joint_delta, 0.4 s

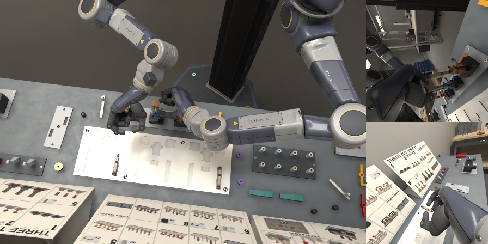R joints 19 58 -80 104 7 -90 136, 554 2 160, 52 53 -67, 67 -74 -7, 8, tips 18 31 106, 18 63 108, 6 43 74, -10 41 66, -22 39 60. L joints 46 85 -108 95 -31 49 27, 420 9 118, 39 -69 -61, 87 50 -1, 12, tips 15 -28 124, 15 -66 125, 7 -44 69, -10 -40 62, -21 -40 57. Torso joints 595. Base. Camera 705 274 1006, -30 -19 -93, -60 80 2

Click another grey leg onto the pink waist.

R406544536322589451433501t500499500i500499500m500500499r500500500l500500500 L531524513527510515510501t500500500i500500500m499500505r500500503l501501502 B500500500
